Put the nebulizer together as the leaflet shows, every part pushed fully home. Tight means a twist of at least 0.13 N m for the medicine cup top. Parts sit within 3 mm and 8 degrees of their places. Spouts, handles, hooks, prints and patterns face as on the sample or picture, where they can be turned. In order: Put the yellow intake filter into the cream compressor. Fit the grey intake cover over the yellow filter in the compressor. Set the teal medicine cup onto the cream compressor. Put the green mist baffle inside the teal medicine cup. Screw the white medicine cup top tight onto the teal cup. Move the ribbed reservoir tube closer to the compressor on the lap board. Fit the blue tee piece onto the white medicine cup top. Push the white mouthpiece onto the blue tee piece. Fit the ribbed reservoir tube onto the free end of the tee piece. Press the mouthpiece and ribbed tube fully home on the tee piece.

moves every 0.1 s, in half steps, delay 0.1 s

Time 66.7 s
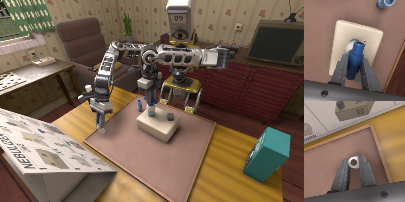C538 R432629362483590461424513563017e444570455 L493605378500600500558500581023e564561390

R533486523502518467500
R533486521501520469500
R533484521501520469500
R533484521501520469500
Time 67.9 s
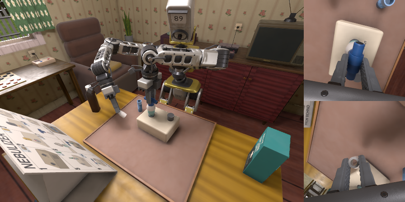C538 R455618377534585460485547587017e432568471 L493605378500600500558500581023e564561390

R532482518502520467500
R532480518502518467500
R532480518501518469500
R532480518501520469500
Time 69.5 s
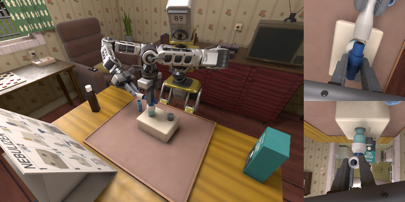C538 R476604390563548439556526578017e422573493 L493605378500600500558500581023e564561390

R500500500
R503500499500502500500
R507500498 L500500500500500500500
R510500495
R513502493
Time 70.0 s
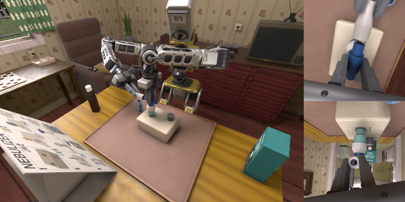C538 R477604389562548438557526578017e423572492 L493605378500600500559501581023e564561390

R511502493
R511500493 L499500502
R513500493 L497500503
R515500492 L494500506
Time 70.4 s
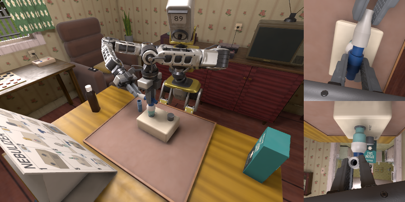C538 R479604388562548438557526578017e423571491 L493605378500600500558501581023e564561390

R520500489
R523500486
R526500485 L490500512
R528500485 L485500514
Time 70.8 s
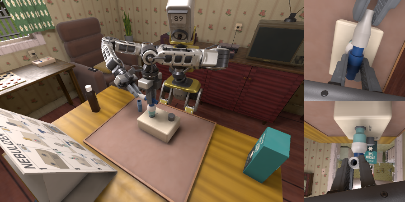C538 R479604387561549438558526578017e424570489 L494605377501600499557500582023e564561390

R532500485 L479500521
R536500484 L475500528
L472500529
L475500526
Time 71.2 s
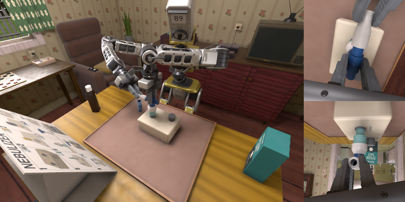C538 R481604386561550438558525577017e424570488 L494605377503600497557500582023e563560391

R519498491 L483500516
R512498495 L488500511
R509498499497498497500 L491500508
R505498497 L494500506
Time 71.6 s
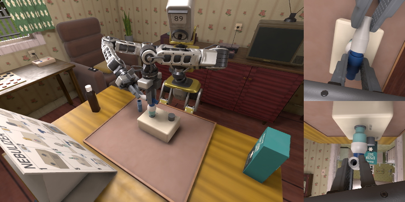C538 R481604386561549438558526578017e424570488 L494605377502600498558500582023e563561390

R504498499 L494500505
hold
hold
R513500493 L489500509
R520500489e507492483 L486500512
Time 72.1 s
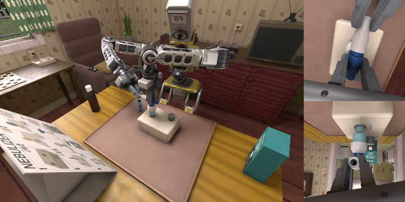C538 R481604386562549438558526578017e424571488 L494605377501600499558500582023e564561390

R526502485e511486478 L480500519
R533502483e510492476 L476500524
R536502484e510494476 L470500530
R539502483 L467500534
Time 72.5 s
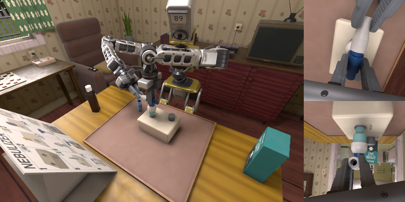C538 R481604385561549438558526577017e425569487 L494605377503600497557500582023e562561391

R541502481
R539502483 L469500532
R531500487 L476500524e499496502
R521500492 L484500518
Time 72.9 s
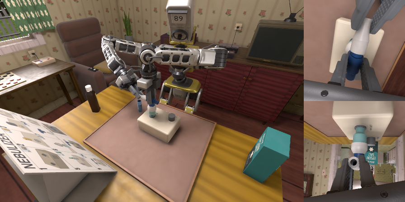C538 R481604385560550438558526577017e425568487 L494605377505600496556501583024e562561391

R514500494 L490500512
R509500497 L494500506
R508500496
hold
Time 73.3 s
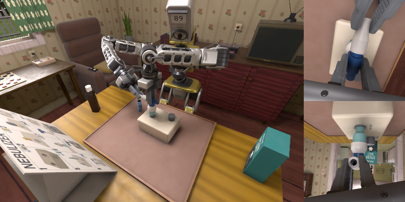C538 R482604385561549438558526578017e425569487 L494605377502600498558500582023e564560391

hold
R513500491 L491500510
R520502489 L487500515
R527502487 L481500519
R532502485 L475500526
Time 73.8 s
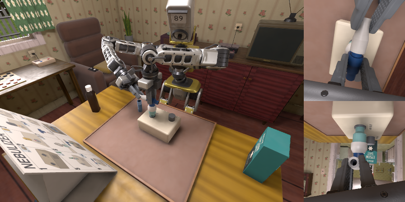C538 R482604385561549438558526577017e425569487 L494605377502600498557500582023e563560390

R541502481 L467500534
R549502477 L461500538
R549502477 L460500540
R537502482 L472500529
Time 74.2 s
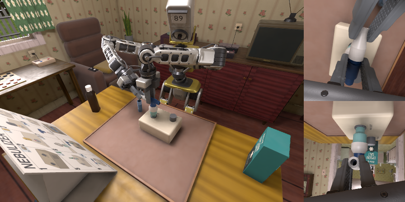C538 R483604384560550438558526577017e425568486 L493605378505600496557500582023e561560392

R526502489 L478500523
R514500494 L488500513
R505500497 L494500505
R497500501 L500500500
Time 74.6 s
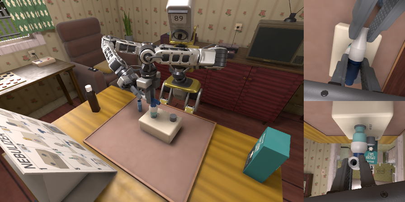C538 R483604384561549438558526577017e425568486 L493605378503600498557500582023e562560391

L503500499
R496500501
hold
hold
R497502501 L501500498500502500517
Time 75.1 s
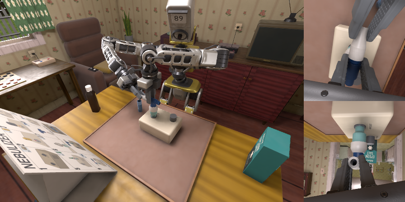C538 R483604384562548438557526578017e425570486 L493605378500600500558500582023e563561390

R500502500
hold
L500496500501500503500
L499474502
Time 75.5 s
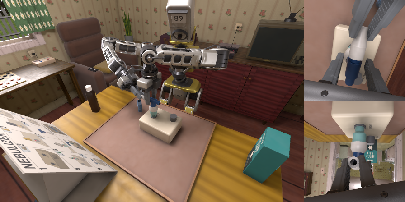C538 R483604385562548438557526578017e425570486 L493605378500600500558500581040e563561390

L498450508501496504500e500474515
L491448529502488513500
L487462548504478520507
L493488556505474525500
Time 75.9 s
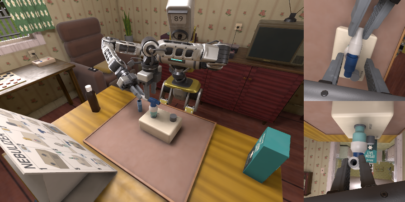C538 R483604385562548438558526578017e425570486 L492596382493600501553503585041e566556392

L502510561506474527500
L510524564506474527500e569500481
L512528562506472527500
L510528562506472527500
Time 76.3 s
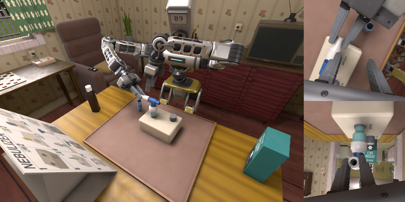C538 R483604385562548438557526578017e425570486 L493598396473596501533509594047e580556388

L507528559508474528500
L498532547508474528500
L489534536507474525500
L476538522507474525500e504500501
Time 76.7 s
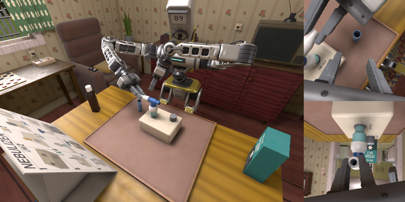C538 R483604385562548438558526578017e425570486 L493605407453588498511509599047e588557387

L465542510506474527500e492504500
L454544499506472527500
L450544491507474525500
L455538488506478523500
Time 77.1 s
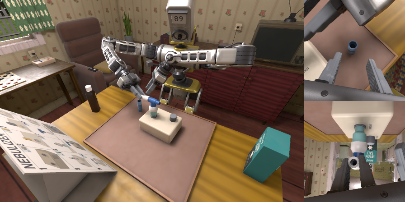C538 R483604385562548438558526578017e425570486 L484614409438578490490504599047e583559386

L466530489505482518500
L481516494503490511500
hold
hold
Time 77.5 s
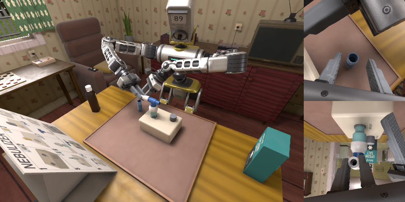C538 R483604385562548438558526578017e425570486 L478619407431571486479500598047e580563385

L501500498
hold
L498500499
hold
hold
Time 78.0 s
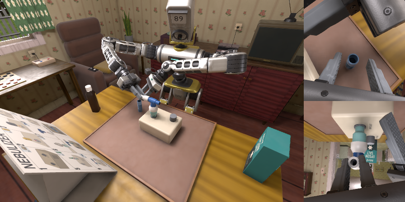C538 R483604385562548438558526578017e425570486 L478619407431571486479500598047e580563385

hold
hold
L500502500
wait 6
L510498503
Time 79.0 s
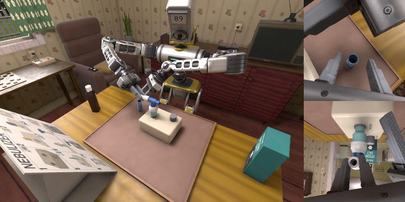C538 R483604385562548438558526578017e425570486 L478619407431571486479500598047e579564385

L517498505
hold
L503500503
hold
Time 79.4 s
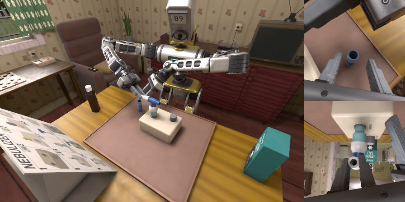C538 R483604385562548438558526578017e425570486 L480619408431571485479500598047e581563384

L500500500
L496502499
L487512496
L477524493
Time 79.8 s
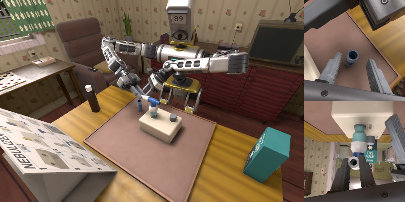C538 R483604385562548438558526578017e425570486 L479620408431571485479500598047e580564384

L477532493
L481534494e475518499
L485534495e479514500
L487530496
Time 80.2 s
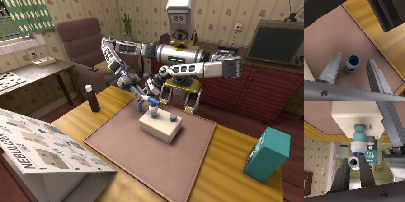C538 R483604385562548438558526578017e425570486 L475626406431571485479500598047e576567384

L494518500
L498506499
hold
L501500498500500500467
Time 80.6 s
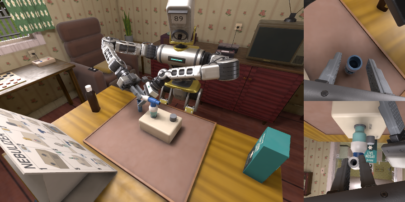C538 R483604385562548438558526578017e425570486 L474630406431571486479500598047e574570384

hold
hold
hold
L500498500
L507480498504496501500
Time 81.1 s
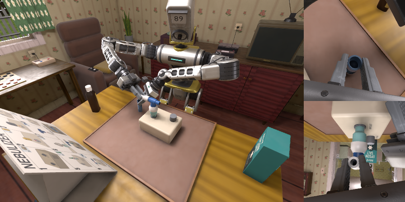C538 R483604385562548438558526578017e425570486 L474630406431571486479500598024e574570384

L514462496510492501500
L526460491518488503500
L536464486524484505500
L543466484528480504500
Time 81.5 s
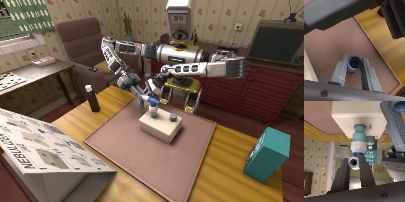C538 R483604385562548438558526578017e425570486 L478623405430571487472490596024e579567383

L543466484530480505500
L543468484530480505500e563496500
L543468484530480505500
L541468483530480505500
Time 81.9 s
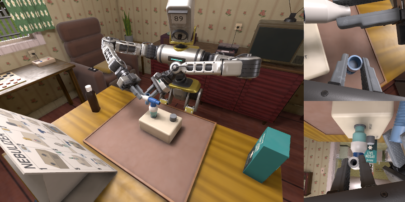C538 R483604385562548438558526578017e425570486 L489614401429570493457465584024e596567383

L541466483530480505500
L543466484528478504500
L543468484528478504500
L541470481530480505500
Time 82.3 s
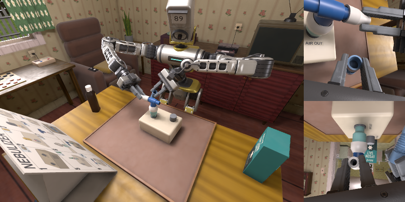C538 R483604385562548438558526578017e425570486 L498607397427568496447447566024e609569384

L538470478529480507500
L537476474529480507500
L535482469530480505500
L533486462528480504500e540512514
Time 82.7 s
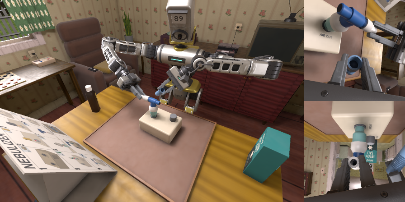C538 R483604385562548438558526578017e425570486 L507601391424565500441431543024e620573387

L531490459528480504500
L531494455528480504500
L529498453530480505500
L527498452529480507500
